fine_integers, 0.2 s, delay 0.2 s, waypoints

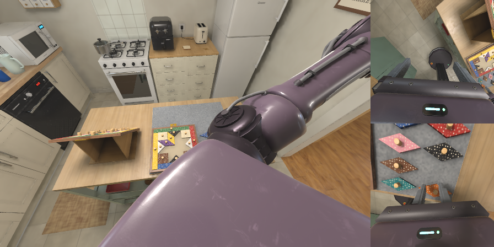R 30 -471 65, 15 -10 -98, -57 -82 0, 32. L 509 222 452, 0 0 -100, 0 -100 0, 110. Base. Head -57 52. Camera 93 -64 719, 33 -51 -79, -84 -54 0
3006,-47127,6465,29405,-9178,2641,3173,50924,22249,45239,-31414,3,17,11000,0,0,0,-9949,9128

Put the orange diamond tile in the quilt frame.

655,-46441,5792,29389,-9230,2611,3173,50951,22158,45217,-31423,4,11,11000,-11,-24,-3,-9945,9127
